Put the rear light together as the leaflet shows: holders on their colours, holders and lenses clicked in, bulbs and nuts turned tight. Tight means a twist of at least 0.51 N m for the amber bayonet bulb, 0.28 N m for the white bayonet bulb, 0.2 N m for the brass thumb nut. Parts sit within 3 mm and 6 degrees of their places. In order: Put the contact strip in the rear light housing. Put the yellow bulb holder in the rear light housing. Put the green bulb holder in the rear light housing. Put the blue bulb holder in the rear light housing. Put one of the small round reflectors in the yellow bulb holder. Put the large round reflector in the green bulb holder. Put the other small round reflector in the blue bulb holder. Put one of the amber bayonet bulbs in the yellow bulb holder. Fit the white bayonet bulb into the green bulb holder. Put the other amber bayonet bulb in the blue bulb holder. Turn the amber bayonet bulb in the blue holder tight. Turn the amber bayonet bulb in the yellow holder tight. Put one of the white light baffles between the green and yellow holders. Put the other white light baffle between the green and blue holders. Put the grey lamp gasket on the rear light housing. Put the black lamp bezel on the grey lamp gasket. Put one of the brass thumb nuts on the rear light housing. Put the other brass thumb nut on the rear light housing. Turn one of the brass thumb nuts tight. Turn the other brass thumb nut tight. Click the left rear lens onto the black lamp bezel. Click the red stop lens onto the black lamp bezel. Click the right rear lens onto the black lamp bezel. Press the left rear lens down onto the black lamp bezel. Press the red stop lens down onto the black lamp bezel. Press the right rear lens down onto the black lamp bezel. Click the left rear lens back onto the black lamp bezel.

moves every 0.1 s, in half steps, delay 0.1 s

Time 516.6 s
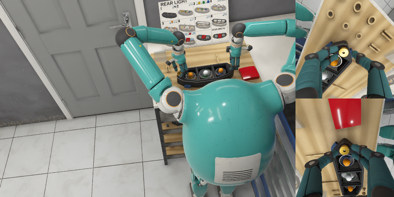C552 R585777515500600500509500400033t500474646i512524647m488525647e657713497 L511775511500600500434500575033t500526646i512476646m488476646e456681477

R500500500500396500500 L501500501500394503500
R500500500501394501500 L500500500500394503500
R500500500501418501500 L500498500501420501500
R500500500501460499500 L500500500500460500500
hold
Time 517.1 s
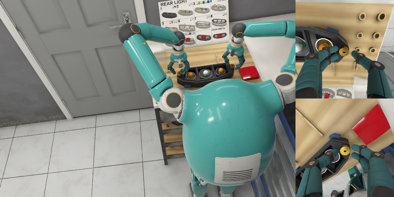C552 R585777515499600500585501448033t500474646i512524647m488525647e658715497 L511775511500600501400500492033t500526646i512476646m488476646e460676476

R500500500500500500500
R500500500
R500504500t500505500i500495500m500492500 L500502500t500495500i500508500m500508500
R500512500m500490500 L500510497i500510500m500510500
R500512500t500505500i500495500m500495500 L500512497t500495500i500505500m500504500
